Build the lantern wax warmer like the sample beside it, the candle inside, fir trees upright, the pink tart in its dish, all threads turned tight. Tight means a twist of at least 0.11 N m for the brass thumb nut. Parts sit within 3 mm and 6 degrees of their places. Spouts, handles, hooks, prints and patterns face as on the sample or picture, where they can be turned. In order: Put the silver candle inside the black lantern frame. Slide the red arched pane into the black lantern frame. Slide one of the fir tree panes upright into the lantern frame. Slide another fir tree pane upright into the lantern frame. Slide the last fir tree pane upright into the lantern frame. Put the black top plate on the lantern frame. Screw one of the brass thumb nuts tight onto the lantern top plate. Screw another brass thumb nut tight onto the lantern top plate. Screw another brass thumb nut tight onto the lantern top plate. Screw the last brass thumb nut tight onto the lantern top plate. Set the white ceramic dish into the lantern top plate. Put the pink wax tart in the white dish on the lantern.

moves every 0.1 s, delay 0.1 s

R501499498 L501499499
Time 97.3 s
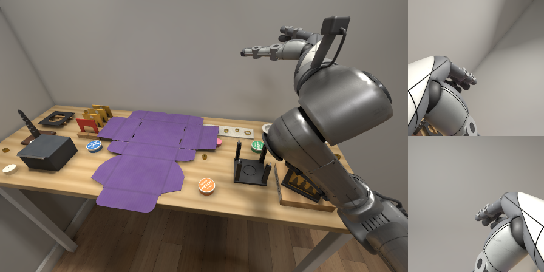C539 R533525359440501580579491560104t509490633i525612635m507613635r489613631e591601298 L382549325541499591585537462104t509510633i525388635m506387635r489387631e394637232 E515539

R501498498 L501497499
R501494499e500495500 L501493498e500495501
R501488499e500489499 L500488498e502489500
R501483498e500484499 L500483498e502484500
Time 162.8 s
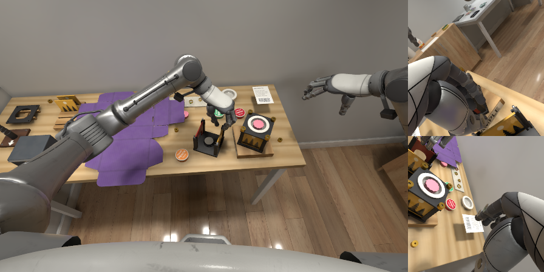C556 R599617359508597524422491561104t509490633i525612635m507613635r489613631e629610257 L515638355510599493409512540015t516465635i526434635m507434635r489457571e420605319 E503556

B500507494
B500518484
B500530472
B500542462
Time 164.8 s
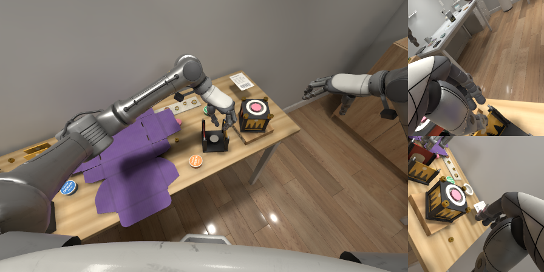C556 R599617359508597524422491561104t509490633i525612635m507613635r489613631e628610257 L515638355509599493409511540015t516465635i526434635m507434635r489457571e420605319 E503556

E517500
E543500
E568500
E577500
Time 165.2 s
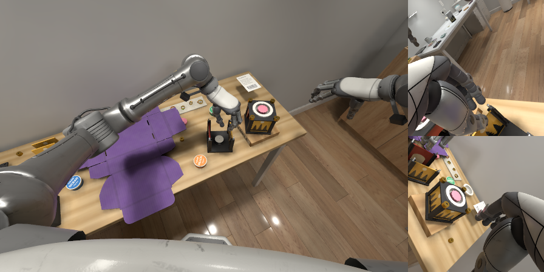C556 R607617352510597524426491566104t509490633i525612635m507613635r489613631e630610248 L523638353509599492412512546015t516465635i526434635m507434635r489457571e426605324 E507556

E563500
hold
hold
hold
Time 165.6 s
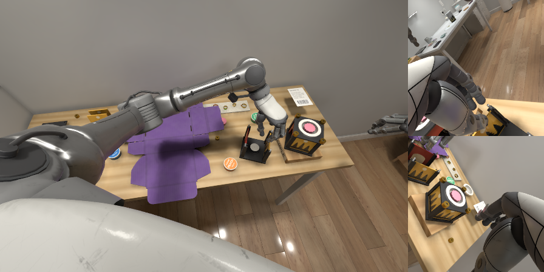C556 R636617317516597520447491584104t509490633i525612635m507613635r489613631e629610211 L555638342507599490428512569015t516465635i526434635m507434635r489457571e454605341 E523556

hold
hold
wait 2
L495497502501496499500
L491495505501491499500
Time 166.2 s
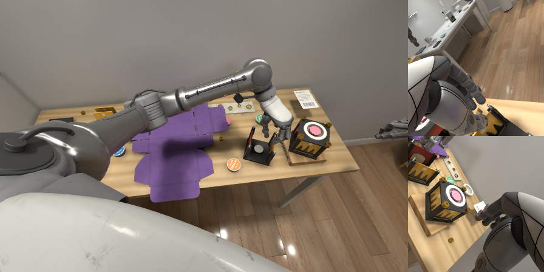C556 R638617314516597520449491585104t509490633i525612635m507613635r489613631e629610209 L557638341507599490429512570015t516465635i526434635m507434635r489457571e455606341 E524556

L486493509502486499500
L484492511503483498500
L483492511503482497500
L482492511503482498500
